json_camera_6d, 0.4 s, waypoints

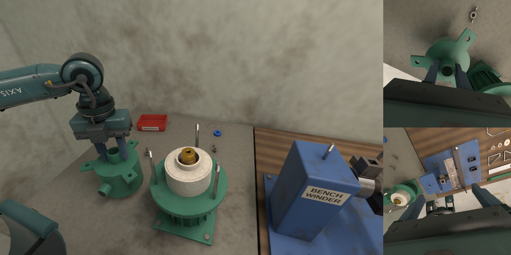R 329 -86 191, 0 82 57, 93 20 -30, 110. L -194 71 424, 1 82 57, 99 -7 9, 35. Base. Head 21 34. Camera 419, 0 -82 -57
{"right": {"position": [0.329, -0.086, 0.191], "rotation": [0.361, -0.527, 0.769, 0.932, 0.204, -0.298], "gripper": 0.110}, "left": {"position": [-0.194, 0.071, 0.424], "rotation": [-0.110, -0.565, 0.818, 0.994, -0.068, 0.086], "gripper": 0.035}, "base": [0.000, 0.000, 0.000], "head": [0.369, 0.601]}

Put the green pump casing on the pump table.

{"right": {"position": [0.330, -0.085, 0.190], "rotation": [0.361, -0.527, 0.769, 0.932, 0.205, -0.298], "gripper": 0.110}, "left": {"position": [-0.195, 0.088, 0.436], "rotation": [-0.110, -0.563, 0.819, 0.994, -0.067, 0.087], "gripper": 0.000}, "base": [0.000, 0.000, 0.000], "head": [0.369, 0.601]}
